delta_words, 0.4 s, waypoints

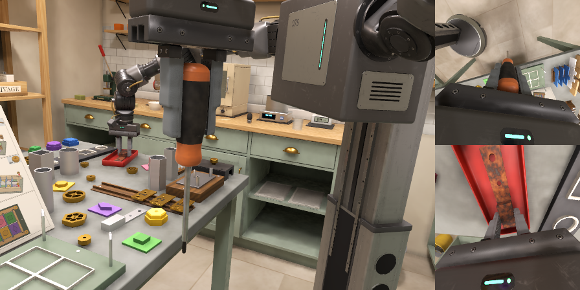R -347 369 1254, 0 100 0, -100 0 7, 28. L -24 59 321, 0 100 0, -82 0 -57, 29. Base. Camera 388, 2 24 97, 100 -7 0

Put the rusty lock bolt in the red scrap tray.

R right 0 tipaway 0 open 18 L right 0 tipaway 0 close 29 B500500500
